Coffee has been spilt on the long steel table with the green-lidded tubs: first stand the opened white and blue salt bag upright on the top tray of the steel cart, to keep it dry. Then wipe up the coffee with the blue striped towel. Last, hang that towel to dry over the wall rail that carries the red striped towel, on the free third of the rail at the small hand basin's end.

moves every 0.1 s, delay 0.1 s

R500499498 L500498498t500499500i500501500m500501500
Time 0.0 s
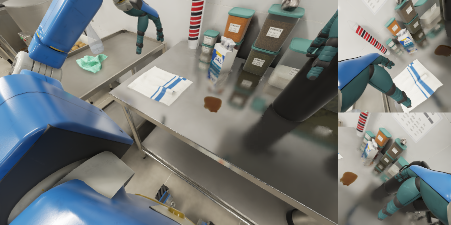C552 R577539316500600500558500582096t515488623i521606624m504606625e618512236 L486556373500600500442500419096t515512623i521394624m504394625e410558331 E535551

R505499492500499500500 L508499502501501501500t500496501i500503501
R513500481500498500500 L521500507503504502500t500482504i500512503m500509500
R523501469500497500500 L536502512505507504500t500498501i500502501m500503500
R529503461500496500500 L547502515506508504500m500501500
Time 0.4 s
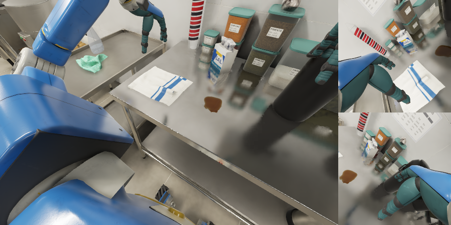C552 R581539312500600500556500583096t515488623i521606624m504606625e621512232 L491557375498600502439500421087t515502626i521402626m504399625e412557333 E535551

R532503457500495500500 L551503516507509505500
R533503455500495500500 L552503517507510505500
R532503455500495500500 L552504518507510504500
R531503456500495500500 L551504519507509504500
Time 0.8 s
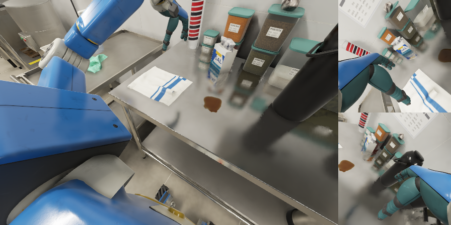C552 R593541296500600500551500586096t515488623i521606624m504606625e626517212 L510559383492599511430502429095t515508624i521398625m504398625e427555342 E535551

R529502458500495500500 L550504519507509504500
R528502459500495500500 L551504519508510505500
R525502465500496500500 L551504519508510505500
R519501472500497500500 L551504519508510504500
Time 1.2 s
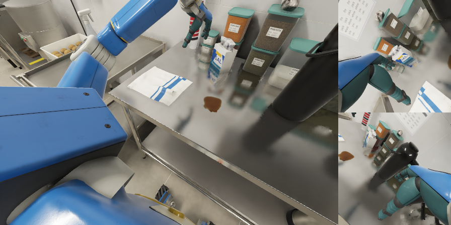C552 R604542279501600501545499589096t515488623i521606624m504606625e624520186 L531561391487597522421503439095t515508624i521398625m504398625e445555349 E535551

R512500483 L550504519507509504500
R505499492 L550505520507509504500
L550505520507510504500
L550506520507510504500
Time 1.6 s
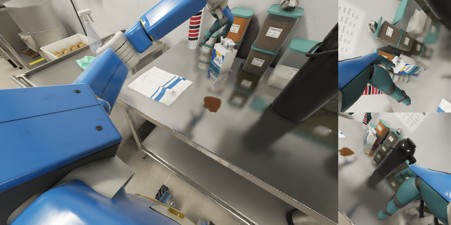C552 R609543273501600501543499590096t515488623i521606624m504606625e619520174 L551562399484593533414503450095t515508624i521398625m504398625e464554351 E535551

L549506520507510505500
L548505519507509504500
L542504516506508503500
L534503513505507503500
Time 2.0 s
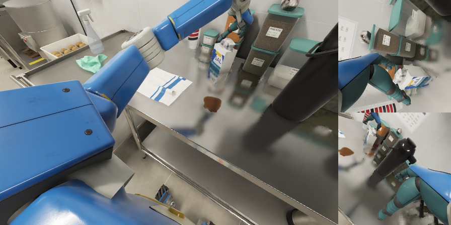C552 R609543273501600500543499590096t515488623i521606624m504606625e619520174 L571564407483589543408501462095t515508624i521398625m504398625e483550348 E535551

L521502509
L509501504502502500500
hold
R497498500
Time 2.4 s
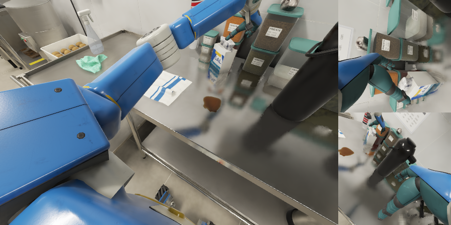C552 R608543273500600501543499590096t515488623i521606624m504606625e619520174 L579565411483586547406500467095t515508624i521398625m504398625e494546344 E535551

hold
hold
hold
R498498499 L497498499
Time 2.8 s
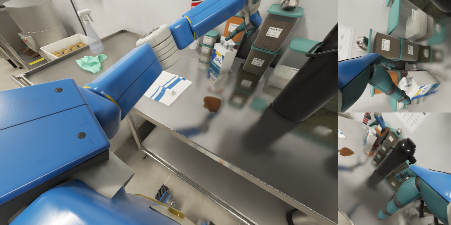C552 R608543274500600501543499590096t515488623i521606624m504606625e619520174 L579565411483586547406500467095t515508624i521398625m504398625e494547344 E535551

L497497498
hold
L498498499
hold
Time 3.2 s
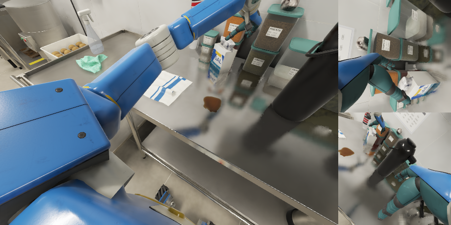C552 R608543273500600501543499590096t515488623i521606624m504606625e619519174 L578565410483586547406500467095t515508624i521398625m504398625e494547344 E535551

hold
L497508505
L495518511
R498498500 L494526515500499500500
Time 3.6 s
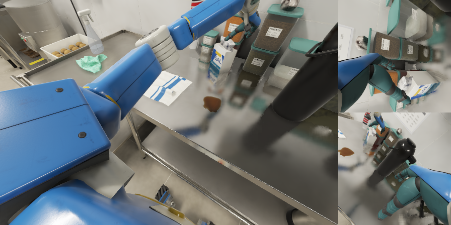C552 R608543273500600501543499590096t515488623i521606624m504606625e619519174 L578567412483586547406500466095t515508624i521398625m504398625e494547344 E535551

L494526516
L493527516500499500500
L493526515
L494526514
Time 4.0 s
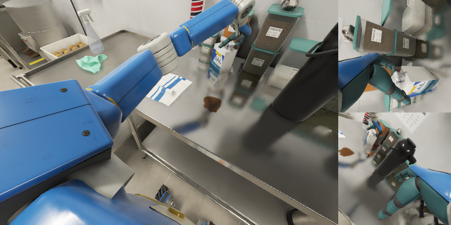C552 R608543273500600501543499590096t515488623i521606624m504606625e619519174 L576578418482587547406500465095t515508624i521398625m504398625e494551344 E535551

L494526514
L495521512
L496516509
L496509505
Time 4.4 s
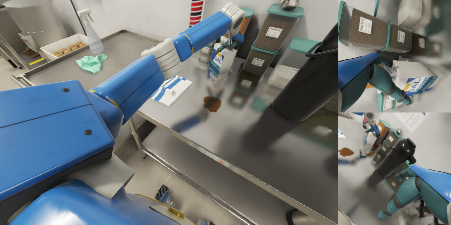C552 R608543273500600501543499590096t515488623i521606624m504606625e619519174 L575588424483587547406500465096t515508624i521396625m504398625e496555343 E535551

hold
L496501500i500503501
hold
hold
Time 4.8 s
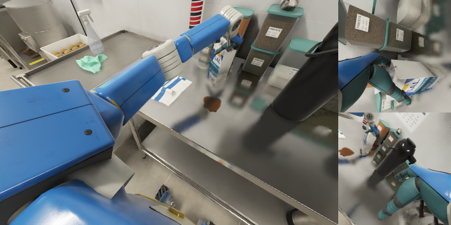C552 R608543273500600501543499590096t515488623i521606624m504606625e619519174 L574589425483586547406500465096t515508624i521397625m504398625e497555342 E535551

hold
Lt500495500i500499500m500505500
hold
Lt500496500m500505500
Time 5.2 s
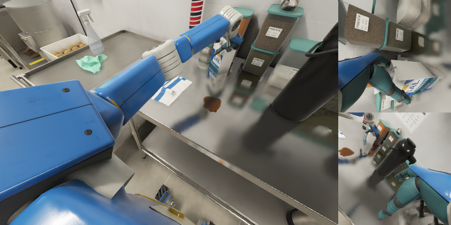C552 R608543273500600501543499590096t515488623i521606624m504606625e619520174 L574590425483586547406500465091t515505625i521397625m504401625e497555342 E535551

Lt500496500m500505500
Lt500495500m500505500
Lm500505500
Lt500496500m500505500
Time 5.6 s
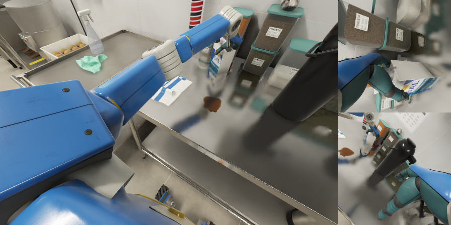C552 R608543273500600501543499590096t515488623i521606624m504606625e619519174 L574590425482586547406500465082t515499625i521397625m504407625e497555342 E535551

Lt500496500m500499500
Lt500496500m500499500
Lt500496500
Lt500496500
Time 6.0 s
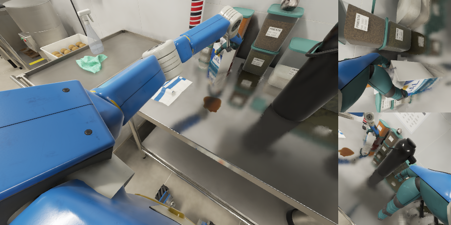C552 R608543273500600501543499590096t515488623i521606624m504606625e619519174 L574590425482586547406500465078t515495625i521397625m504406625e497555342 E535551

Lt500496500
Lt500496500
Lt500497500
Lt500497500
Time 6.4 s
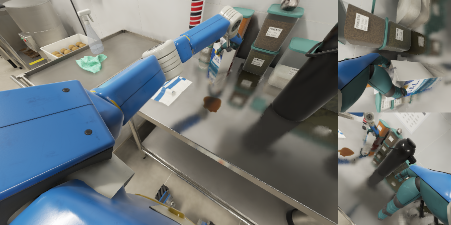C552 R608543273500600501543499590096t515488623i521606624m504606625e619519174 L574590425482586547406500465074t515491625i521397625m504406625e497555342 E535551

Lt500494500i500504501m500503500
Lt501481498i500513503m500507500
Lt502469494i500521503m500512499
Lt503466493m500511499
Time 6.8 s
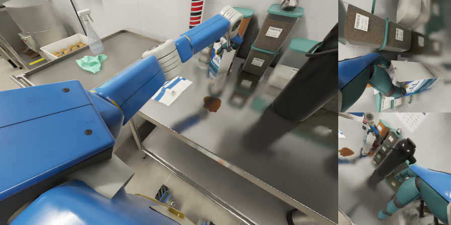C552 R608543273500600501543499590096t515488623i521606624m504606625e619519174 L574590425482586547406500465068t515489625i521403627m504409625e497555342 E535551

Lt503465492i499515502m500511499
Lt504464491i499511501
hold
Lt505466492
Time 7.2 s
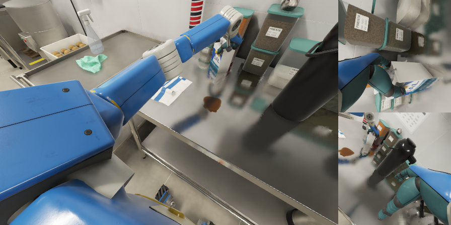C552 R608543273500600501543499590096t515488623i521606624m504606625e619519174 L574590425482586547406500465062t514488625i521408628m504412625e497555342 E535551

hold
L494490498
L489477496499499499500
L477470492
